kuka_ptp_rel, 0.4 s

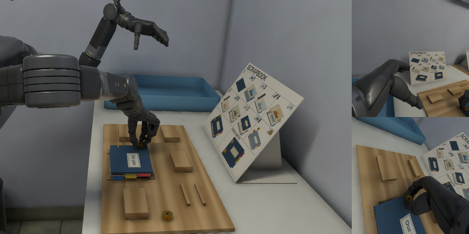R joints 123 41 -118 114 82 -40 35, 495 -80 49, -1 -1 -100, 72 70 -1, 17, tips 15 30 124, 23 62 125, 6 63 125, -10 43 56, -22 42 51. L joints 65 43 3 101 76 -87 39, 548 283 292, 21 -73 -65, -96 -3 -28, 96, tips 15 12 123, 21 -106 124, 4 -106 125, -13 -107 122, -28 -104 102. Torso joints 183. Base. Camera 405 -1064 521, 18 92 -36, 98 -16 10

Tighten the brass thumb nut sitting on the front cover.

R: PTP_REL {A1 -1.07, A2 -8.40, A3 3.65, A4 3.87, A5 -14.61, A6 -26.26, A7 50.84}
R: GRIP(2.0)
L: PTP_REL {A1 0.17, A2 0.04, A3 0.00, A4 -0.04, A5 0.05, A6 -0.07, A7 0.04}
